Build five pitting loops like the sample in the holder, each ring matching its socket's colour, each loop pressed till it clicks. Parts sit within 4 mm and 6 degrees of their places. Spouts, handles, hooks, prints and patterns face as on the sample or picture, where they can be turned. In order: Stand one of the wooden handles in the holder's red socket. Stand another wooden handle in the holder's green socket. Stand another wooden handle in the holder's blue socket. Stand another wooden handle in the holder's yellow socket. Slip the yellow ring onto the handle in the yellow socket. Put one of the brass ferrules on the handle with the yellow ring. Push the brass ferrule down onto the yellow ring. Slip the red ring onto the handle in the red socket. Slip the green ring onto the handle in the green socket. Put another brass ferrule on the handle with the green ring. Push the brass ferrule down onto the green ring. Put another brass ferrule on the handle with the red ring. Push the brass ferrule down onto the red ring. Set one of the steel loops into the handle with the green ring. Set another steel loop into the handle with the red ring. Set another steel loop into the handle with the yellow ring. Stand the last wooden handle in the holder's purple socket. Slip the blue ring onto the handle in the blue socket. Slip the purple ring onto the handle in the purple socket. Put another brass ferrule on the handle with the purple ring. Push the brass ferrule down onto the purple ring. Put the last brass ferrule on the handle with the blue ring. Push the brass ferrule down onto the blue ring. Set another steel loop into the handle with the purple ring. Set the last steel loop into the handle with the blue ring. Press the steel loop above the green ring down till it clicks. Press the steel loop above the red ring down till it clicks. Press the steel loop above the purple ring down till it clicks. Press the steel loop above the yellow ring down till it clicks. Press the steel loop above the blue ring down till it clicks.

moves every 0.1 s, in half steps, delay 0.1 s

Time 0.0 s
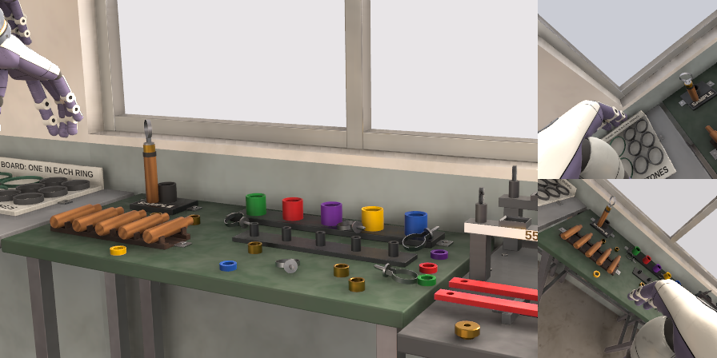C513 R416544529500600500553500585096t515488623i521606624m504606625r487607622l472604602e365525442 L374518648500600500447500415096t515512623i521394624m504394625r487393622l472396602e290514627

hold
B500498503
B500491511
B500482521
B500472532
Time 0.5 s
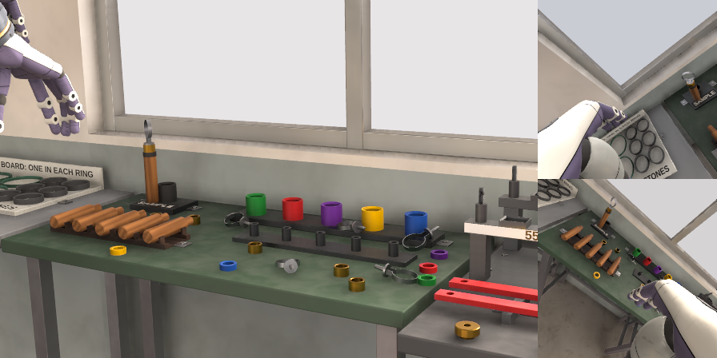C513 R417543531500600500551500586096t515488623i521606624m504606625r487607622l472604602e368525442 L372518649500600500449500414096t515512623i521394624m504394625r487393622l472396602e290514626

B499464541
B497456550
B495448558
B492442565
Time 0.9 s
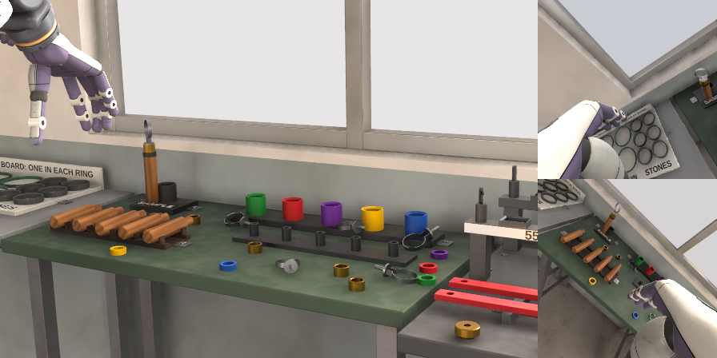C513 R429544538500600500539500592096t515488623i521606624m504606625r487607622l472604602e389525444 L369518649500600500461500408096t515512623i521394624m504394625r487393622l472396602e290514618

B489439569
B485436572
B481436574
B477436574
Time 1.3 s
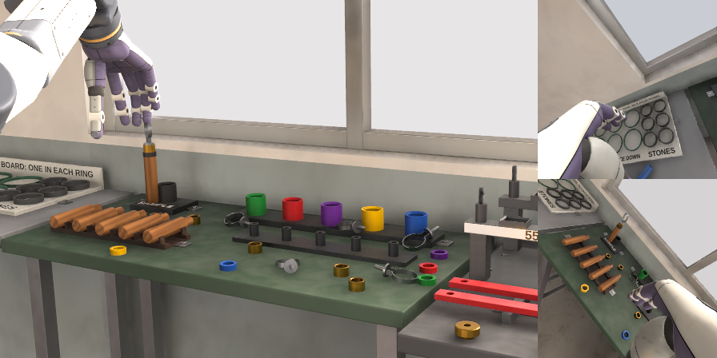C513 R444544548500600500519500598096t515488623i521606624m504606625r487607622l472604602e424524448 L362518644500600500481500402096t515512623i521394624m504394625r487393622l472396602e291514597

B474438573
B472443570
B471448567
B471454562
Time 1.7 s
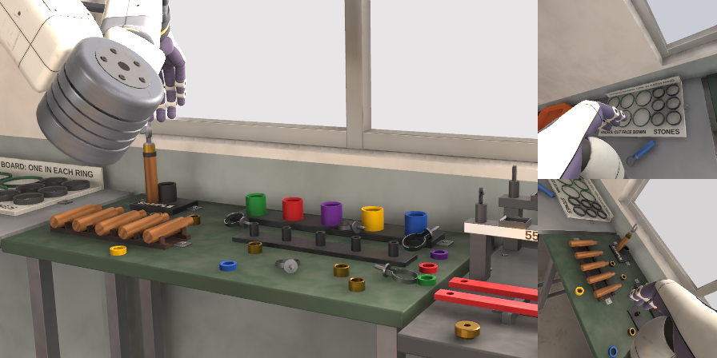C513 R454544556500600500497500600096t515488623i521606624m504606625r487607622l472604602e457524455 L353518632500600500503500400096t515512623i521394624m504394625r487393622l472396602e294514571

B473462553
B476469545
B480476537
B485483527
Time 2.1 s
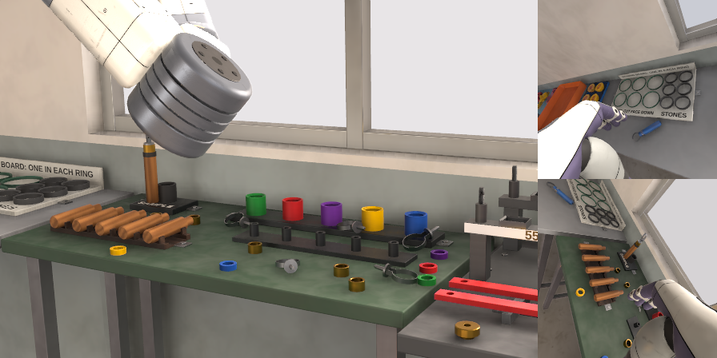C513 R458544559500600500481500598096t515488623i521606624m504606625r487607622l472604602e478524461 L346518619500600500519500402096t515512623i521394624m504394625r487393622l472396602e298514549

B491490516
hold
hold
hold
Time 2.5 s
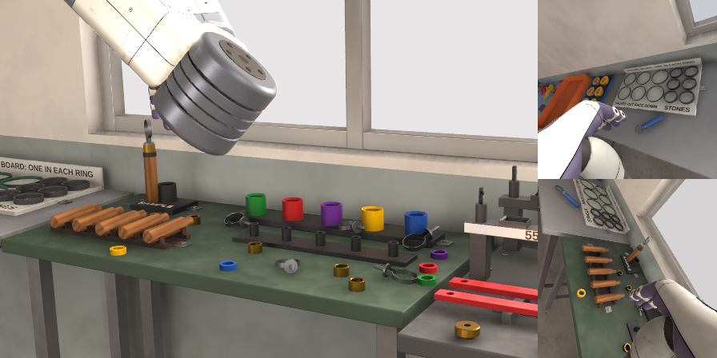C513 R458544560500600500477500597096t515488623i521606624m504606625r487607622l472604602e484525463 L344518615500600500523500403096t515512623i521394624m504394625r487393622l472396602e300514541

hold
hold
hold
hold
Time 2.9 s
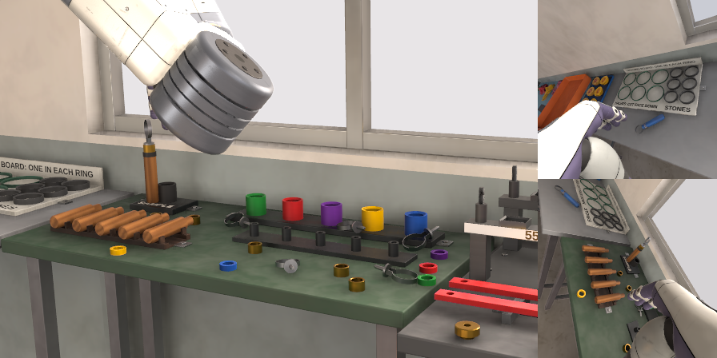C513 R458544561500600500477500597096t515488623i521606624m504606625r487607622l472604602e484525463 L344518615500600500523500403096t515512623i521394624m504394625r487393622l472396602e300514541

Ri501500500r500489501l500498501
Ri502500500m501500500r500458494l502476507
Ri502500500m502500500r502437467l506446496
Rm502500500r503450448l507439468
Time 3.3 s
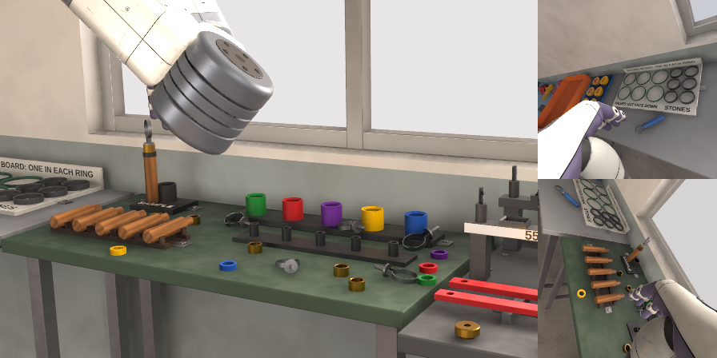C513 R458544561500600500477500597096t515488623i523605624m505606625r487576620l473589608e484525463 L344518616500600500523500403096t515512623i521394624m504394625r487393622l472396602e300514541

Rl505462455
Rl501489465
Rl500500486
Rt500501500i501499500m500499500r500501495l500501494
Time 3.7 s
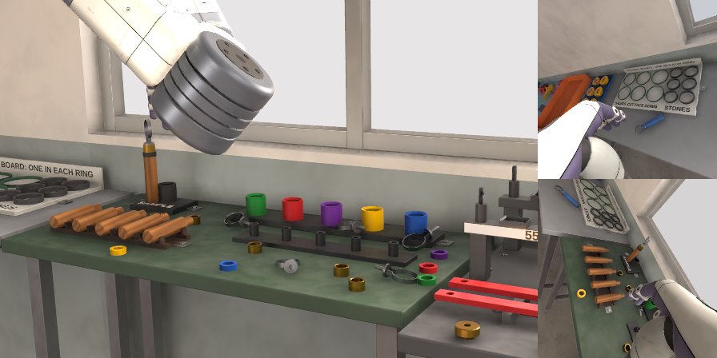C513 R458544561500600500477500597096t515488623i523606624m506606625r490540571l478538564e484525463 L344518615500600500523500403096t515512623i521394624m504394625r487393622l472396602e300514541

R492506510500496500500t500512501i500485501m500488500
R482516527499492502500i500485501r500500497
R466528548497486505500t500514501i500487500m500488500
R454538565496482507500t500512500i500489500m500488500
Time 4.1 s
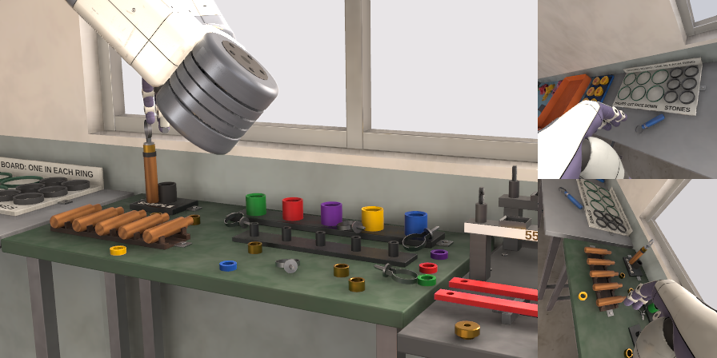C513 R456546564499600499474500597079t515499624i523591625m506595625r490540567l478539560e485525466 L344518615500600500523500403096t515512623i521394624m504394625r487393622l472396602e300514541

R443546578494476508500t500513500i500488500m500488500
R441550585494474508500t500513500i500488500m500488500
R439552587496474509500t500512500i500489500m500488500
R437552586496474509500t500509500i500495500m500489500e488520608
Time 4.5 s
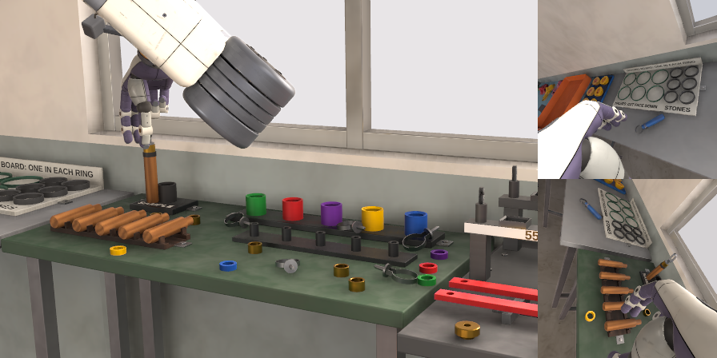C513 R445555579495600494458503591049t515514624i523577625m506581625r490540566l478539560e490527485 L344518616500600500523500403096t515512623i521394624m504394625r487393622l472396602e300514541

R435552588494474510500t500502500i500496500m500495500e473524608
R435550588494474510500t500502500m500497500e461526607
R435552588496474509500t500504499i500496499m500497499r500500499l500500499
R435552588496474509500t501516497i499492499m500492498r500500497l501500498
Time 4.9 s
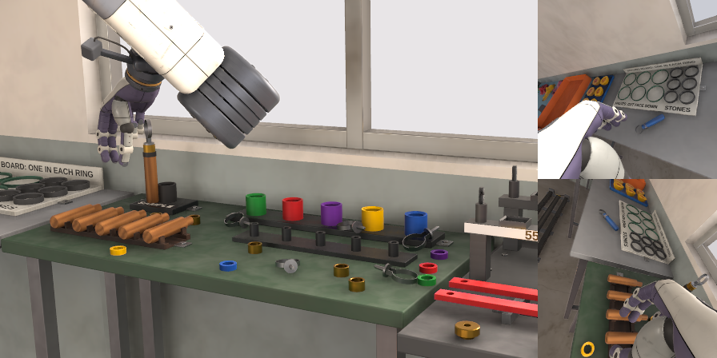C513 R432565597490599488442504582037t515520624i523572625m506573625r490540566l478539560e485531507 L344518615500600500523500403096t515512623i521394624m504394625r487393622l472396602e300513541

R435552588496474509500t500505499i500498500m500497499r500500499l500500499
R433552589494474510500t500497501i501503501m500502501r500500501l500500501
R433554589494474510500i501505501l500500501
R435554586496474509500
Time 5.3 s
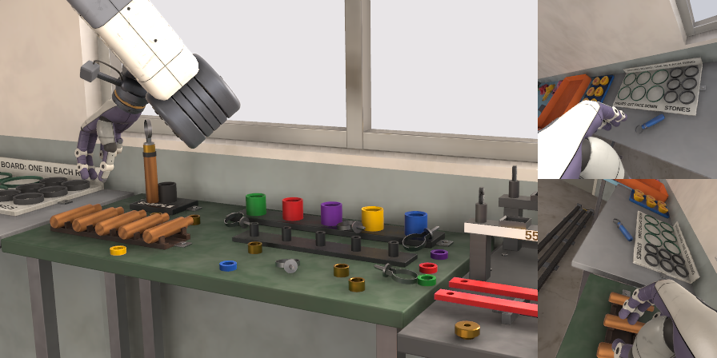C513 R419576614487597482428503570029t515525624i524570625m506570625r490540566l478539559e473534528 L344518615500600500523500403096t515512623i521394624m504394625r487393622l472396602e300514541

R442554580496476509500t500498500i500501500
R448550573496478507500
R460546555497484505500
R472542536499488504500
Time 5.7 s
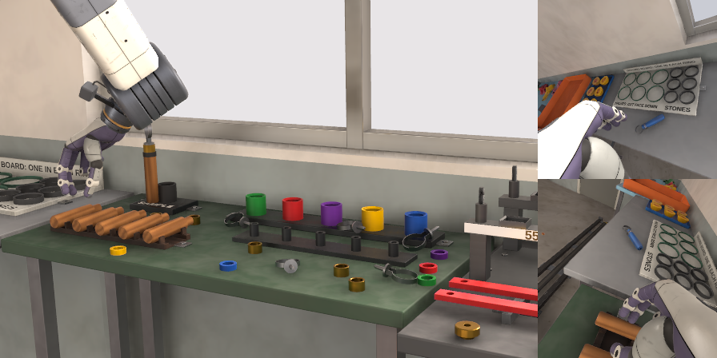C513 R408586630484596476418501557034t515522624i524572626m506571625r490540566l479539560e454531549 L344518616500600500523500403096t515512623i521394624m504394625r487393622l472396602e300514541

R484532520
R494516508500498500500
hold
R502500500
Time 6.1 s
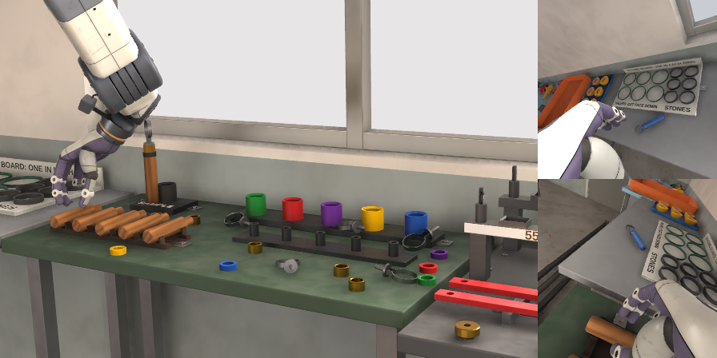C513 R405591633484595475415500553034t515522624i524572626m506571625r490540566l479539560e445526557 L344518616500600500523500403096t515512623i521394624m504394625r487393622l472396602e300514541

hold
R502504500
R500522500500498500500
R500536500t500505500i500494500m500495500
R499532502
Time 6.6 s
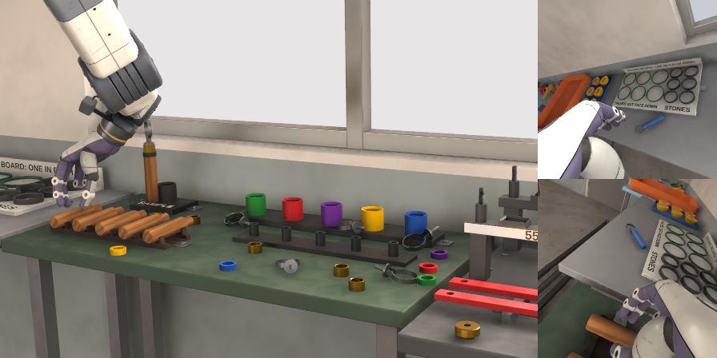C513 R405593633484595475415500553034t515522624i524572626m506571625r490540566l479539560e444526558 L344518615500600500523500403096t515512623i521394624m504394625r487393622l472396602e300514541

R500520502i500494500m500495500
R498510500t500504500i500494500m500495500
Rt500504500i500494500m500495500
Rt500499500i500499500m500495500
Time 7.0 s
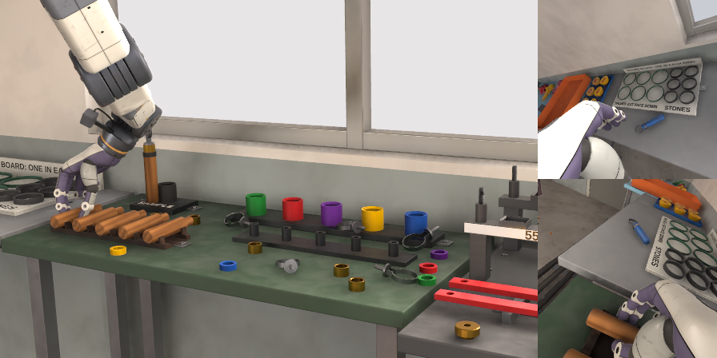C513 R405598634484595475415500552023t515527624i524565626m506565626r490540566l479539560e441524560 L344518616500600500523500403096t515512623i521394624m504394625r487393622l472396602e300514541

R502502500t500503499i499497499m500499499
Rt501509498i499495498m500497498r500500498l500500499
Rt501515496i499492497m500495497r500500497l501500497
Rt501515496i499491497m500494497
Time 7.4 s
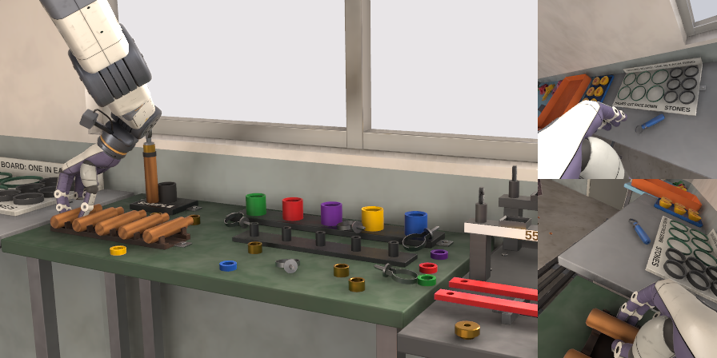C513 R405598633484595475415500552021t515527624i524563626m506563625r490540566l479539559e440524560 L344518615500600500523500403096t515512623i521394624m504394625r487393622l472396602e300514541

R502488500504500499500m500494498r500500497l501501497
R502468500505500497500r500500497l501500497
R514448499513500493500r500500497l500500498
R530436495521500486500r500500497l500500498
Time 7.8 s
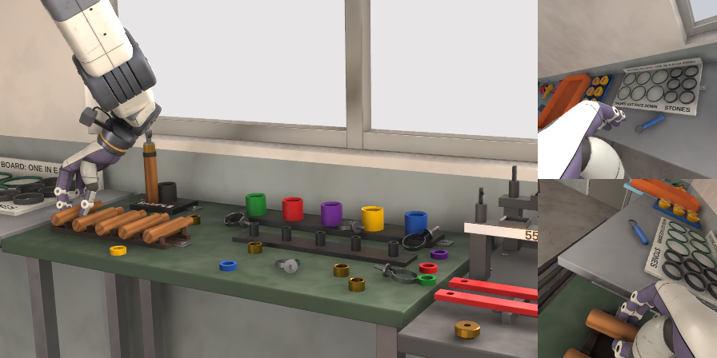C513 R405595634485596476415500553020t515528624i524563625m506563625r490540562l479539555e443526558 L344518616500600500523500403096t515512623i521394624m504394625r487393622l472396602e300514541

R551440489529500483500
R569450487533500482500r500501497l500501498
R582462488534500481500
R587474486534500479500
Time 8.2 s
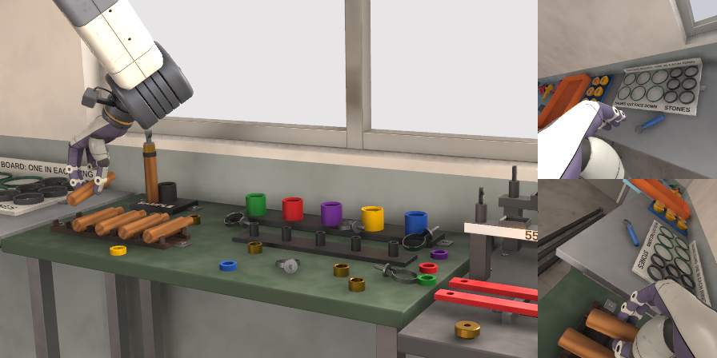C513 R415584633496600494415500553020t515528624i524563625m506563625r491540559l479540553e458531547 L344518615500600500523500403096t515512623i521394624m504394625r487393622l472396602e300514541

R590482488534500479500r499501499l500501499
R592488487534500479500
R592492487534500479500
R592494487534500479500r500501499l500501499
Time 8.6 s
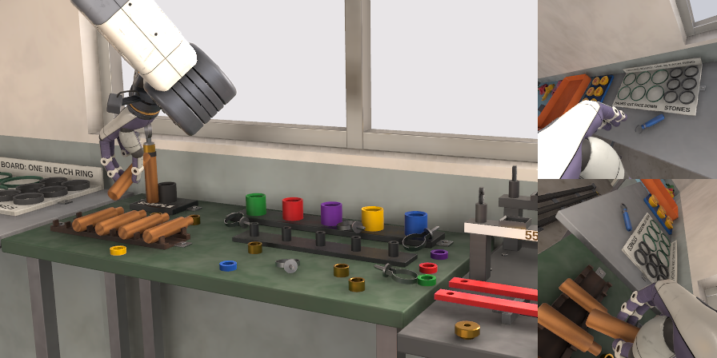C513 R433580631511598518415500553020t515528624i524563625m506563625r490541557l478541552e473531534 L344518616500600500523500403096t515512623i521394624m504394625r487393622l472396602e300514541

R592494487534500479500
R594494489534500479500
R594496487534500479500e540488438
R594496489533500477500
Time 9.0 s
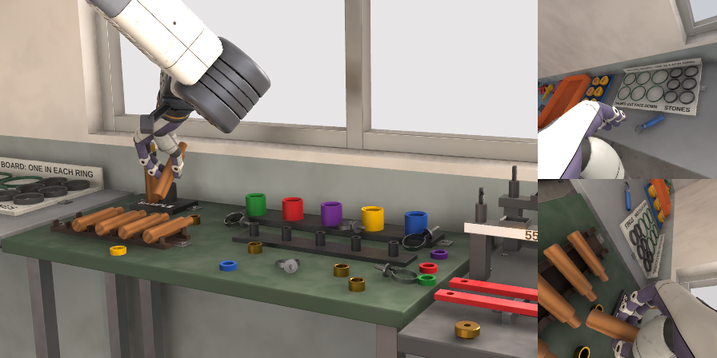C513 R452578629524588540415499553020t515528624i524563625m506563625r490542556l478542551e484528521 L344518615500600500523500403096t515512623i521394624m504394625r487393622l472396602e300514541

R592496487533500477500
R592496489534500479500
R594496489536500479500
R594498489534500479500
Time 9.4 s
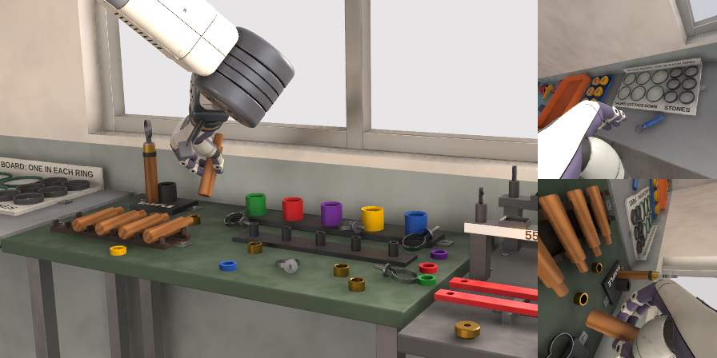C513 R471577628536572559415500553020t515528624i524563625m506563625r490542556l478542551e491525510 L344518615500600500523500403096t515512623i521394624m504394625r487393622l472396602e300514541

R594500489533500477500
R595500491534502479500
R589502492534502479500
R579504493531500482500
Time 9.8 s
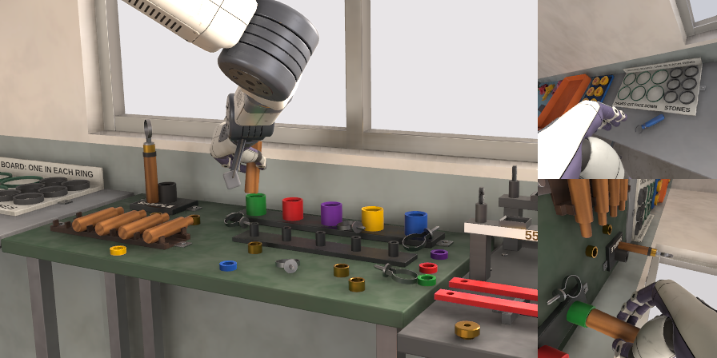C513 R491576626546550574415500553020t515528624i524563625m506563625r490542556l478542551e499516505 L344518615500600500523500403096t515512623i521394624m504394625r487393622l472396602e300514541

R564510492523500486500
R547514497516500490500t503514496i498492498m499493497r500501500
R526516498511500493500
hold
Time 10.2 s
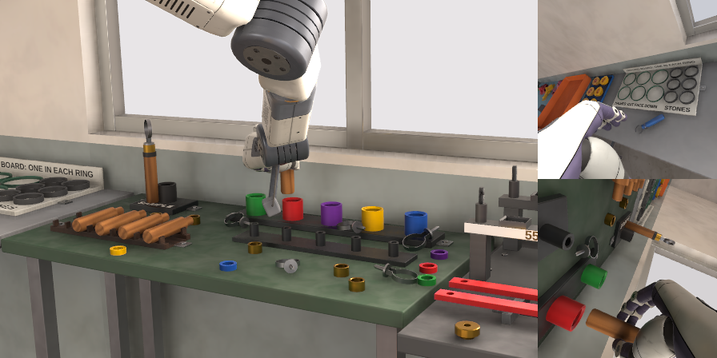C513 R504577625550532581415500553020t515528624i524563625m506563625r490542556l478542551e501511507 L344518615500600500523500403096t515512623i521394624m504394625r487393622l472396602e300514541

hold
hold
hold
R500502500t500514496i499491497m500494498
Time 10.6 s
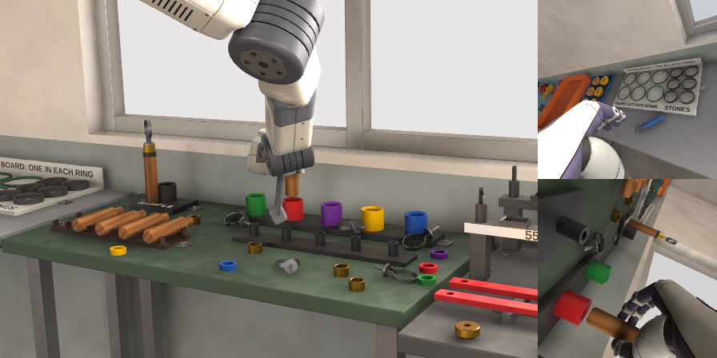C513 R506578625550529581415500553019t517528624i524564626m506563625r490543556l478542551e501512508 L344518615500600500523500403096t515512623i521394624m504394625r487393622l472396602e300514541

R502508500496500499500
R502518500493500498500
R500530500
R500540500
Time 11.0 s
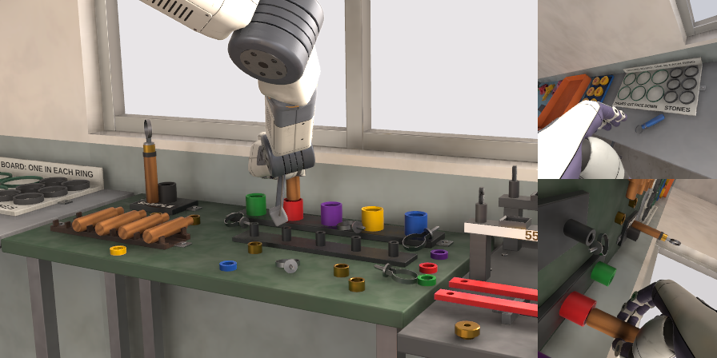C513 R506580625551531581415502553019t515528624i524563626m506563625r490543556l478542551e501512508 L344518615500600500523500403096t515512623i521394624m504394625r487393622l472396602e300514541

R500540500
R500534500t500510497i499493498m500495498
R500524498t500503499i500498499m500498499
R500514498t500499500i500501500m500501500
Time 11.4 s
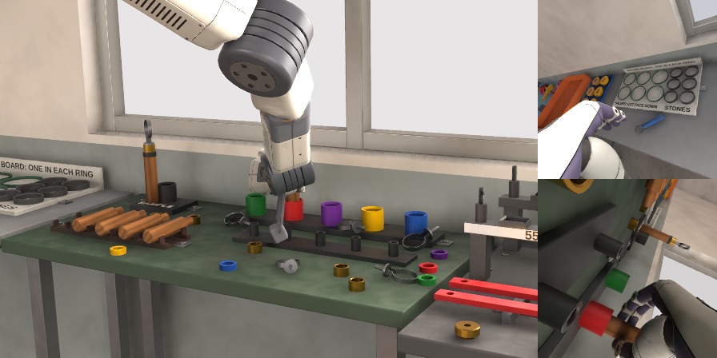C513 R506587625551531580415502553020t516528624i524563626m506563625r490543556l478542551e497516511 L344518616500600500523500403096t515512623i521394624m504394625r487393622l472396602e300514541

Rt500497500i500503500m500503500
Rt500495500i500505500m500505500
Rt500493500i500508500m500508500r500499502l500498504
Rt500497500i500506500m500506500r500498506l500499503
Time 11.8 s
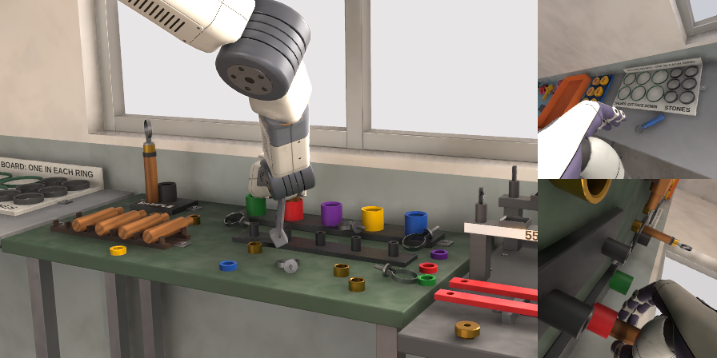C513 R506589624551531580415502553028t516524624i524568626m506567625r490543556l478542551e497518512 L344518615500600500523500403096t515512623i521394624m504394625r487393622l472396602e300514541

Ri500503500r500499504l501498506
Rl500500503
Ri500499500r500500502l500500503
Rl500500502
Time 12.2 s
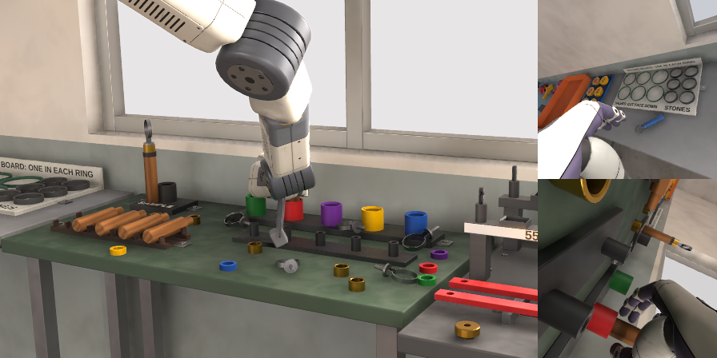C513 R506588625551531580415502553035t516522624i524572626m506572625r490541561l478540557e497517512 L344518615500600500523500403096t515512623i521394624m504394625r487393622l472396602e300514541

Rr500500502
R500498498r500500502
R493488487496500501500r500500502l501500501
R482474476493500504500r500500502e523474468
R464466470484500510500e529466460
